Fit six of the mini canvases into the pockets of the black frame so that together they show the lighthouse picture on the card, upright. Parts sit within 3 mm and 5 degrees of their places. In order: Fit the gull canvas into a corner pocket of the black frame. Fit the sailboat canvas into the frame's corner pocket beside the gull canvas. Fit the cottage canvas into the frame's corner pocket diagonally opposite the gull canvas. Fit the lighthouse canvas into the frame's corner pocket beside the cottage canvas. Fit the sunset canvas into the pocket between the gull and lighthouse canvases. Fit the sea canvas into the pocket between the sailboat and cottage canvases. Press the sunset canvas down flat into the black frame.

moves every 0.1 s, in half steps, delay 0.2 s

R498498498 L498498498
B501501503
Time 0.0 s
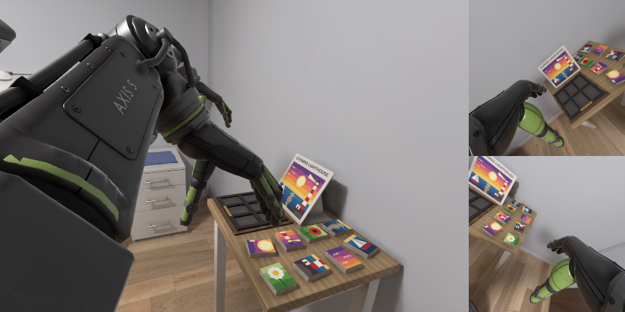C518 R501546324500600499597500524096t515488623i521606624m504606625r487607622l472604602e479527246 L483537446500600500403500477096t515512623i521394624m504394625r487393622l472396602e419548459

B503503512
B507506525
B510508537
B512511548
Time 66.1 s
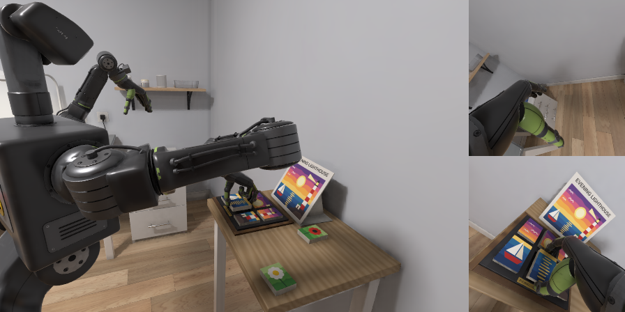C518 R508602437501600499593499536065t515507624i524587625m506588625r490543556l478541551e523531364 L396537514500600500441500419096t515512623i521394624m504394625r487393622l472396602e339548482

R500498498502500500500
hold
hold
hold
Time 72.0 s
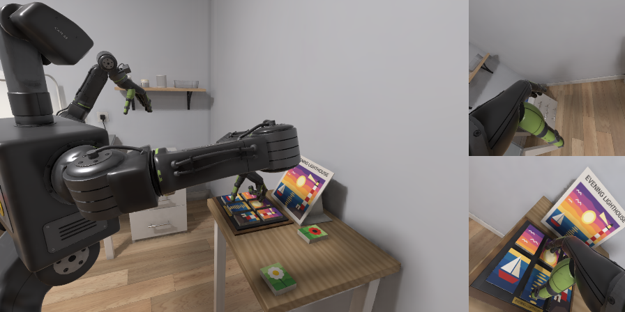C518 R515602442490599495593511536090t515494624i524599626m506599626r490541566l479539560e523533364 L396537514500600500441500419096t515512623i521394624m504394625r487393622l472396602e339548482

Rm501500500
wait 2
R500490498
R502478498m500501500
R502460498
R498448496
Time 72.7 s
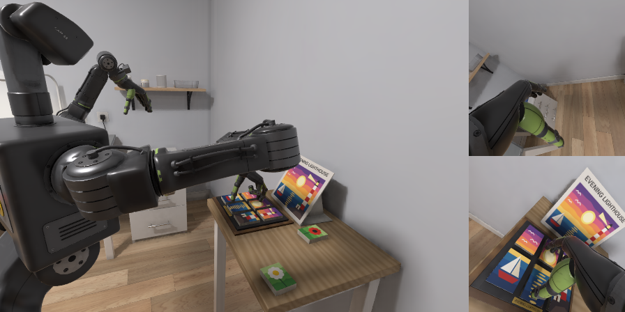C518 R516600443489599495593512536090t515494624i524599626m507599625r490541566l479539560e523532363 L396537514500600500441500419096t515512623i521394624m504394625r487393622l472396602e339549483

R485436493
R473430488e493464495
R463428487e492460497
R459436486e490466501
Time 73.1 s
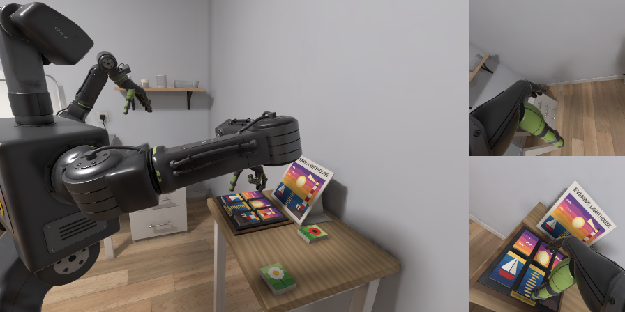C518 R513587441489599495593512535090t515494624i524599626m506600625r490541566l479539560e522526362 L396537514500600500441500419096t515512623i521394624m504394625r487393622l472396602e339548482

R465450485e492474499
R473464486
R483478491
R489488495
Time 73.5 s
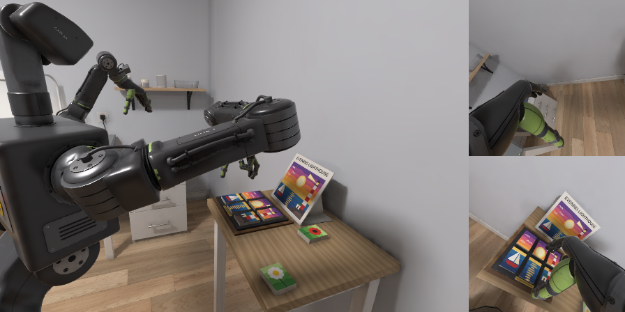C518 R505576438489599495593512535090t515494624i524599626m506600625r490541566l479539560e520520361 L396537514500600500441500419096t515512623i521394624m504394625r487393622l472396602e339549482

hold
hold
hold
hold
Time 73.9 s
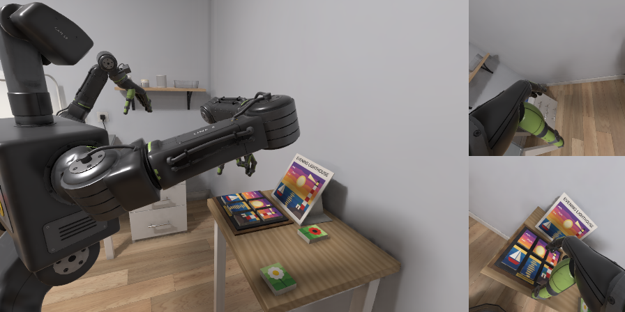C518 R504574438489599495593512535090t515494624i524599626m506600625r490541566l479539560e520519361 L396537514500600500441500419096t515512623i521394624m504394625r487393622l472396602e339548483

hold
hold
hold
hold
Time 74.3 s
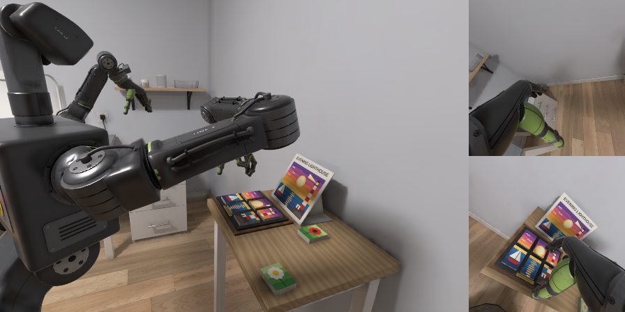C518 R504574438489599495593512535090t515494624i524599626m506600625r490541566l479539560e520519361 L396537514500600500441500419096t515512623i521394624m504394625r487393622l472396602e339549483

hold
hold
hold
hold
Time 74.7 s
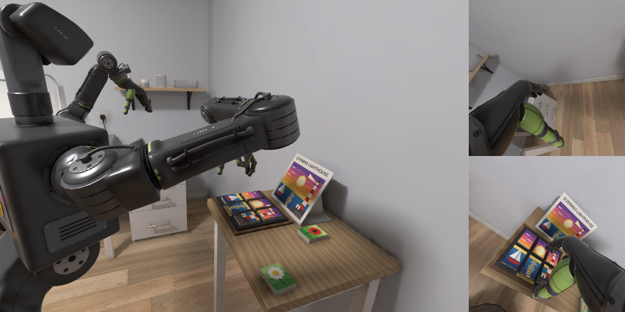C518 R504574438489599495593512535090t515494624i524599626m506600625r490541566l479539560e520519361 L396537514500600500441500419096t515512623i521394624m504394625r487393622l472396602e339549483

done
